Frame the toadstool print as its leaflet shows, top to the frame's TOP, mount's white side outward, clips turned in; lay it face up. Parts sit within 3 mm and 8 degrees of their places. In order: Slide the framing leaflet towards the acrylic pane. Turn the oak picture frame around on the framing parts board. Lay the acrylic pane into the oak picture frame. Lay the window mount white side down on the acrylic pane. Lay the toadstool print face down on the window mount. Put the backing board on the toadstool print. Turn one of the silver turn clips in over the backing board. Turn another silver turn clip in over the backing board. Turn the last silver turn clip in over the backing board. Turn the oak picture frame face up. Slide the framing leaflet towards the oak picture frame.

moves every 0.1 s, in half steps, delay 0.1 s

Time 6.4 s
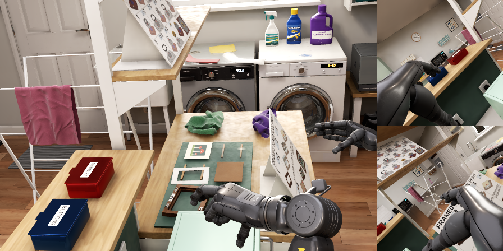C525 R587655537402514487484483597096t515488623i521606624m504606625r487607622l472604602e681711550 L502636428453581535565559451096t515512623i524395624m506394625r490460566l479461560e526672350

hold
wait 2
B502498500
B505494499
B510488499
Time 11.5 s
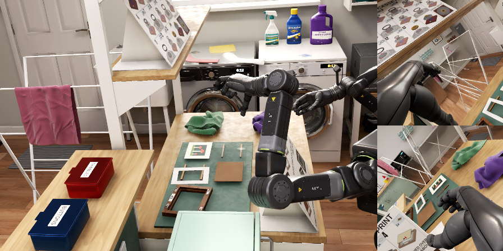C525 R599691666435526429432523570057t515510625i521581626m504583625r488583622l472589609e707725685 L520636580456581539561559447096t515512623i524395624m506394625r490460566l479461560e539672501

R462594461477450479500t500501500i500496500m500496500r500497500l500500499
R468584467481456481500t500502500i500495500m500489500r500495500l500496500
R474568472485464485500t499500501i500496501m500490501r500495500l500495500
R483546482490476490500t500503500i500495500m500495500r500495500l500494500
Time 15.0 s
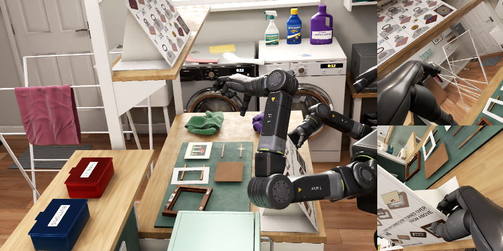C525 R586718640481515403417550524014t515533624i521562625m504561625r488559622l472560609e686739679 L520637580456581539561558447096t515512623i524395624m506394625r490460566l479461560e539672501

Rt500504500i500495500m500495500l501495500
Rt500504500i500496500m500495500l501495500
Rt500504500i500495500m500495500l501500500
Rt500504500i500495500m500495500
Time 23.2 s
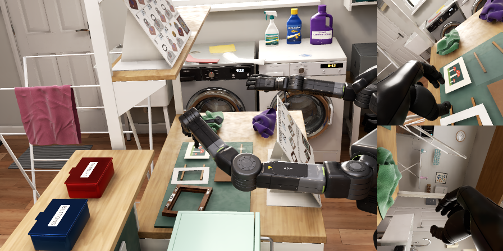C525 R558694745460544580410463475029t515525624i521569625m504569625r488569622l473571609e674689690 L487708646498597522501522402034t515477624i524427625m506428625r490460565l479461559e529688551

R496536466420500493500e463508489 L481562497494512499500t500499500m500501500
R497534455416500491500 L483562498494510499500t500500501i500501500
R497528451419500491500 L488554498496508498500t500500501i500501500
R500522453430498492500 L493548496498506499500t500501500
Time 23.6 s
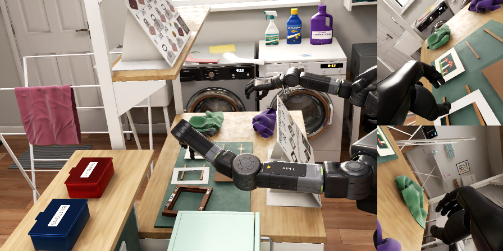C525 R557703737463582545408460498029t515525624i521569625m504569625r488569622l473571609e668687688 L483722646501598518493518402035t515478624i524427625m506428625r490460566l479461560e530692558

R502514462446498494500 L499532497
R504508475466500495500 L503514499
R501504485481500497500 L504502500
R503500495492500498500
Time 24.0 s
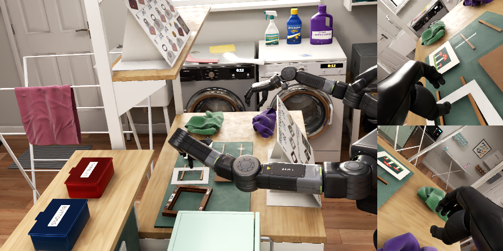C525 R557707728467594508407467513029t515525624i521569625m504569625r488569622l473571609e661688686 L481729646502599517490517402036t515479624i524428625m506428625r490460566l479461560e531695561

hold
hold
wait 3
R505498498 L506496497
hold
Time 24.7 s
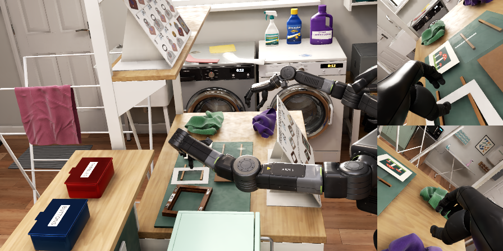C525 R557708727468595505406468514029t515525624i521569625m504569625r488569622l473571609e660688685 L481730646502599517490517402036t515479624i524428625m506428625r490460566l479461560e530695561

L504496497
hold
R503498499
hold
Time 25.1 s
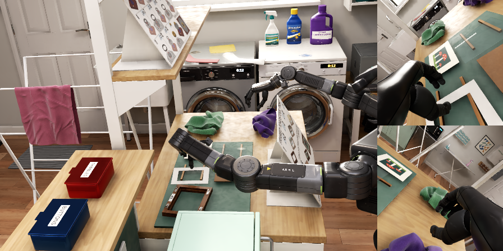C525 R557708727468595505406468514029t515525624i521569625m504569625r488569622l473571609e660688685 L481729645502599517490517402036t515479624i524428625m506428625r490460566l479461560e530695561

L504500497497500501500
L503506499
L504514500t500499500i500501500
L504524500497500501500
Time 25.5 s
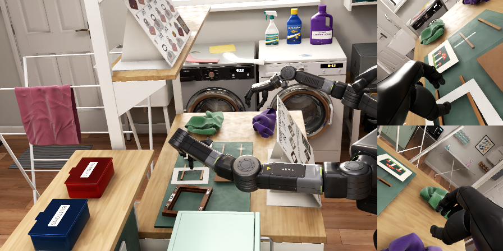C525 R557708727468595505406468514029t515525624i521569625m504569625r488569622l473571609e660688685 L481731645501599516490516402036t515479624i524428625m506428625r490460566l479461560e531695561

L503526499t500497500i500501500m500501500
L503522499t500493499i500503499m500503499r500500498l500500498
L504514497t500498500i500501500m500501500r500500499l500500499
Lt500501500l500500501
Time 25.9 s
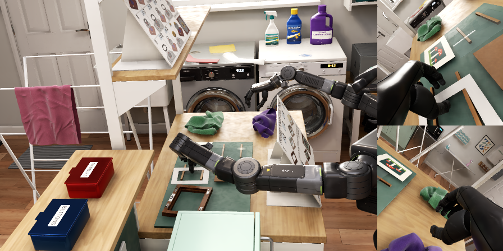C525 R557708727468595505406468514029t515525624i521569625m504569625r488569622l473571609e660688685 L481736646501599515490515402029t515474624i524430625m506430625r490460565l479461558e531698562

Lr500500501l500500501
Lt500503500
Lt500497500i500505500m500505500
hold
Li500505500
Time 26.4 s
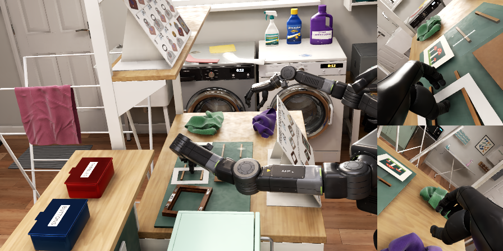C525 R557708727468595505406468514029t515525624i521569625m504569625r488569622l473571609e660688685 L481736645501599515490515402028t515475624i524432625m506432625r490460566l479461560e531698561

Lt500497500i500505500m500505500
Lt500497500i500505500m500505500
Lt500497500i500505500m500505500
Lt500499500m500505500
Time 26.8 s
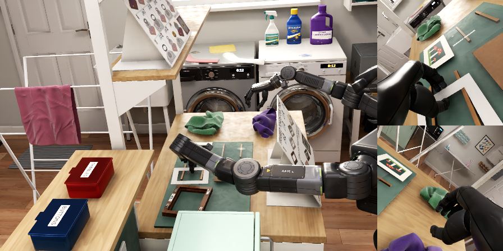C525 R557708727468595505406468514029t515525624i521569625m504569625r488569622l473571609e660688685 L481736645501599515490515402019t515471624i524438626m506438625r490460566l479461560e531698561

Lt500498499i500502499m500501499
Lt501493498i499503498m500502498r500500498l500500498
Lt501488497i499504498m500503498r500500497l501500497
hold
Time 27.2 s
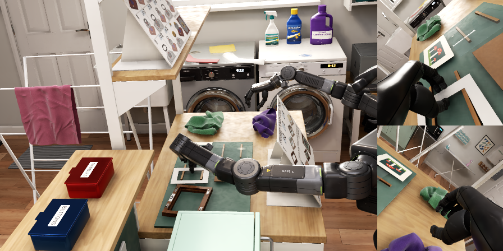C525 R557708727468595505406468514029t515525624i521569625m504569625r488569622l473571609e660688685 L481736645501599515490515402016t515470624i523439625m507439624r490460564l479461558e531698561

Lt500491498i500504499r500500497l501499497
Lt500497500i500503500m500502500r500500497
Lt500497499l500500498
Lt500495499i500503500m499504499r500499498l500500498
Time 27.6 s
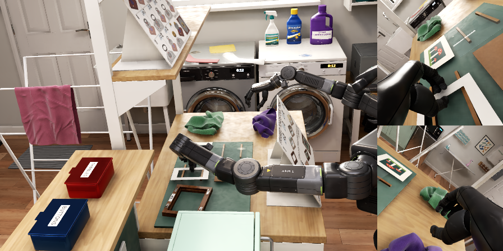C525 R557708727468595505406468514029t515525624i521569625m504569625r488569622l473571609e660688685 L481736645501599515490515402013t515468624i523441625m507439625r490460561l479460555e531698561

L504500500r500499498l500499498
L504500502l500499499
L503502506i500503500r499499499
L505502512
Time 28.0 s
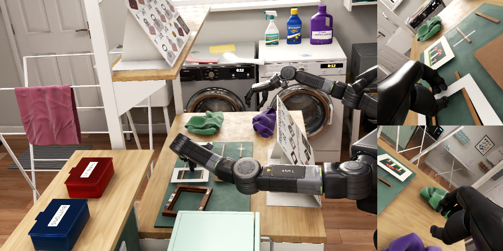C525 R557708727468595505406468514029t515525624i521569625m504569625r488569622l473571609e660688685 L481736646501599515490515402011t515467624i524443625m506440625r490459559l479459553e531698562

L507502517
L507502520
L508500518t501496499i500500499
L505498512t500499500i500500499m500501500
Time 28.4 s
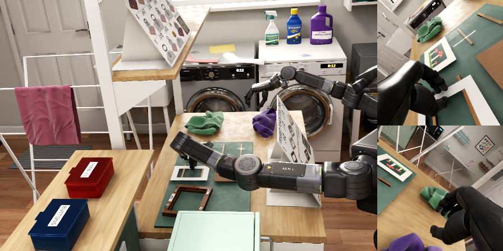C525 R557708727468595505406468514029t515525624i521569625m504569625r488569622l473571609e660688685 L482736650501599515490515402011t515468624i524444625m506440625r490459559l478459553e533697567

L504496505t500501500i500499500m500499500
L504494500496500500500t500501500
L504492500493500501500
L504490500492500502500t500501500i500499500m500499500
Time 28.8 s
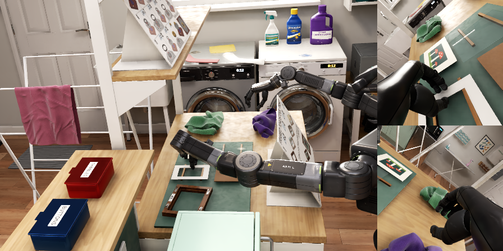C525 R557708727468595505406468514029t515525624i521569625m504569625r488569622l473571609e660688685 L482735651501599512490512401013t515469624i524442625m506439625r490459559l478459553e534695571

L505492498493500501500t500506500i500491500m500494500r500500502l500500502
L505494498496500500500t500510500i500487500m500490500r500500503l501502503
Lt500507500r500500504
Lr500499503l501501504
